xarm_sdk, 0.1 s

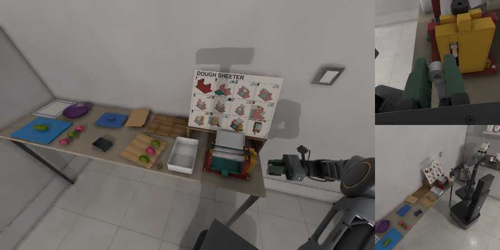R 471 70 119, -34 91 -24, 94 35 1, 19. Base. Head 33 44. Camera 9 211 669, 60 39 -69, 55 -84 0
arm.set_servo_cartesian([471.3, 70.0, 119.0, 178.8, -75.9, 111.9])
arm.set_gripper_position(172)
base.move(0.0, 0.0, 0.0)
head.move(33.2, 43.9)

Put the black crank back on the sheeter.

arm.set_servo_cartesian([483.9, 74.3, 106.7, 175.8, -84.7, 114.6])
arm.set_gripper_position(0)
